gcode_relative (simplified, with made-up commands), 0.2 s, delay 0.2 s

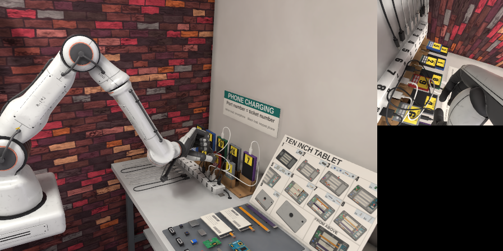R 784 -4 156, 91 -25 -32, 31 94 15, 7, tips 24 46 154, 25 88 156, 9 62 105, -14 57 94, -31 56 85. Base. Camera 134 -944 662, 46 83 -32, 88 -48 3

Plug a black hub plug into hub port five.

G91 G1 X-23.9 Y10.6 Z-4.7 A8.9 B3.1 C-8.2 S6.8
